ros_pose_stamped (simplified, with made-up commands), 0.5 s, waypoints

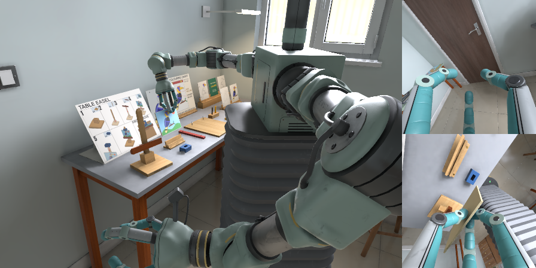R 430 -449 1003, -25 22 -94, -79 51 33, 0, tips 0 -10 146, 6 5 145, -5 4 146. L 449 417 1020, 97 -22 -13, -22 -98 0, 51, tips 0 34 147, 29 -16 146, -29 -17 147. Base. Camera 301 804 1405, -2 -92 -39, -100 1 1
right_pose: {position: {x: 0.4303, y: -0.4489, z: 1.0033}, orientation: {x: 0.469, y: -0.867, z: -0.158, w: 0.060}}
right_gripper: {position: 0.0002}
right_thumb: {thumb_x: 0.0000, thumb_y: -0.0100, thumb_z: 0.1461}
right_index: {index_x: 0.0061, index_y: 0.0046, index_z: 0.1449}
right_middle: {middle_x: -0.0049, middle_y: 0.0044, middle_z: 0.1457}
left_pose: {position: {x: 0.4489, y: 0.4174, z: 1.0198}, orientation: {x: 0.747, y: -0.085, z: 0.656, w: 0.072}}
left_gripper: {position: 0.0511}
left_thumb: {thumb_x: 0.0000, thumb_y: 0.0335, thumb_z: 0.1466}
left_index: {index_x: 0.0292, index_y: -0.0164, index_z: 0.1464}
left_middle: {middle_x: -0.0291, middle_y: -0.0168, middle_z: 0.1466}
base: {forward: 0.0000, left: 0.0000, turn_left: 0.000}

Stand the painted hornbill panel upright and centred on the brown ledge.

right_pose: {position: {x: 0.4953, y: -0.3440, z: 1.0281}, orientation: {x: 0.408, y: -0.911, z: -0.061, w: 0.014}}
right_gripper: {position: 0.0078}
right_thumb: {thumb_x: 0.0000, thumb_y: 0.0064, thumb_z: 0.1366}
right_index: {index_x: -0.0115, index_y: -0.0066, index_z: 0.1320}
right_middle: {middle_x: 0.0140, middle_y: -0.0082, middle_z: 0.1307}
left_pose: {position: {x: 0.4483, y: 0.4179, z: 1.0197}, orientation: {x: 0.746, y: -0.085, z: 0.656, w: 0.072}}
left_thumb: {thumb_x: 0.0000, thumb_y: 0.0336, thumb_z: 0.1466}
left_index: {index_x: 0.0285, index_y: -0.0170, index_z: 0.1471}
left_middle: {middle_x: -0.0284, middle_y: -0.0163, middle_z: 0.1468}
base: {forward: 0.0000, left: -0.0002, turn_left: 0.000}
